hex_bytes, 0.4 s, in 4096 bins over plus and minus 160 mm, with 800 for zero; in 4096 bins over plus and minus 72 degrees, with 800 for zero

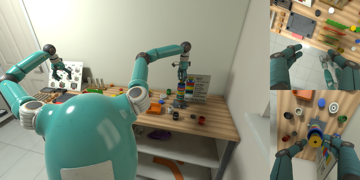R 319 476 970, 1 100 1, -5 -1 100, 42, tips 0 -30 145, 12 29 147, -12 29 147. L -560 424 997, 1 97 26, 100 -1 0, 70, tips 0 44 145, 12 -43 146, -12 -43 146. Base. Camera 708, -3 49 87, 100 6 0

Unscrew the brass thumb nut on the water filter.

80E80B7FE806801D00A87800800800800800800800800800800800800800800800717800800800800800800800800800800800800
